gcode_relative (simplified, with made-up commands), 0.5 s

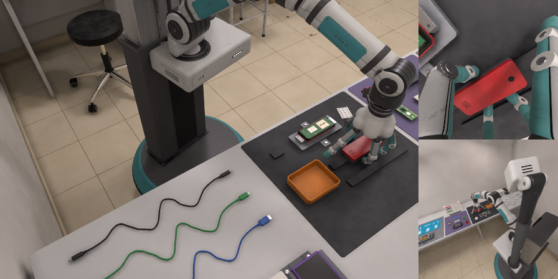R 716 49 17, 0 0 -100, 98 -20 0, 59, tips 0 -37 147, 106 -34 135, 22 30 146, -22 31 147, -106 -34 135. Base. Camera 884 -683 811, -48 44 -76, 70 71 -3

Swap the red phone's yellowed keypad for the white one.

G91 G1 X-3.0 Y-0.7 Z32.1 A0.0 B0.0 C0.0 S59.9
M100 (thumb) 0.0 -0.9 -0.3
M100 (index) 0.3 -0.1 0.5
